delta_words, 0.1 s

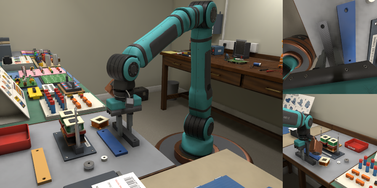R -56 372 729, 0 100 0, -87 0 -49, 24. Base. Camera 390, 0 31 95, 100 -1 0

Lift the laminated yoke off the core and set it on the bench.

R right 1 near 1 open 12
